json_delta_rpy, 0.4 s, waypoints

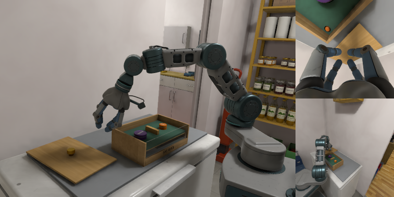R 607 224 143, 36 18 -92, 15 96 24, 31, tips 0 -26 156, 24 0 155, 0 24 155, -25 0 155. Base. Camera 75 836 465, 48 -84 -25, -86 -50 6

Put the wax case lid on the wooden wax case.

{"arm": {"position": {"x": 71.2, "y": 81.3, "z": -35.8}, "rotation": {"roll": -3.9, "pitch": 8.2, "yaw": -8.5}, "grip": 0.24, "thumb": {"thumb_x": 0.0, "thumb_y": -1.7, "thumb_z": 1.7}, "index": {"index_x": 5.0, "index_y": 0.0, "index_z": 2.0}, "middle": {"middle_x": 0.0, "middle_y": 5.0, "middle_z": 2.0}, "ring": {"ring_x": -4.0, "ring_y": 0.0, "ring_z": 2.0}}}
